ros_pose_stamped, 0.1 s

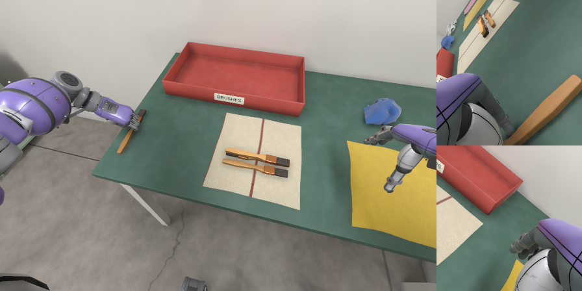R 432 -272 183, 0 0 -100, 99 14 0, 96, tips 15 -12 123, 21 106 124, 4 106 125, -13 107 122. L 488 439 16, 27 2 -96, -6 100 0, 8, tips 15 -30 124, 15 -63 126, 6 -43 74, -10 -40 66. Base. Head 15 55. Camera 136 19 549, 55 15 -82, 26 -97 0
right_pose: {position: {x: 0.4324, y: -0.2718, z: 0.1829}, orientation: {x: 0.657, y: 0.754, z: 0.003, w: 0.000}}
right_gripper: {position: 0.0960}
right_thumb: {thumb_x: 0.0150, thumb_y: -0.0120, thumb_z: 0.1231}
right_index: {index_x: 0.0211, index_y: 0.1057, index_z: 0.1242}
right_middle: {middle_x: 0.0040, middle_y: 0.1063, middle_z: 0.1253}
right_ring: {ring_x: -0.0125, ring_y: 0.1067, ring_z: 0.1216}
left_pose: {position: {x: 0.4879, y: 0.4394, z: 0.0162}, orientation: {x: -0.030, y: 0.990, z: 0.006, w: 0.137}}
left_gripper: {position: 0.0078}
left_thumb: {thumb_x: 0.0147, thumb_y: -0.0302, thumb_z: 0.1243}
left_index: {index_x: 0.0152, index_y: -0.0626, index_z: 0.1256}
left_middle: {middle_x: 0.0058, middle_y: -0.0434, middle_z: 0.0740}
left_ring: {ring_x: -0.0098, ring_y: -0.0403, ring_z: 0.0662}
base: {forward: 0.0000, left: 0.0000, turn_left: 0.000}
head: {pan: 0.261, tilt: 0.961}

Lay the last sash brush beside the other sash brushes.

left_pose: {position: {x: 0.4879, y: 0.4394, z: 0.0161}, orientation: {x: -0.030, y: 0.990, z: 0.006, w: 0.137}}
left_gripper: {position: 0.0000}
left_thumb: {thumb_x: 0.0157, thumb_y: -0.0339, thumb_z: 0.1242}
left_index: {index_x: 0.0162, index_y: -0.0580, index_z: 0.1255}
left_middle: {middle_x: 0.0057, middle_y: -0.0435, middle_z: 0.0741}
left_ring: {ring_x: -0.0099, ring_y: -0.0403, ring_z: 0.0663}
base: {forward: 0.0001, left: 0.0001, turn_left: 0.000}
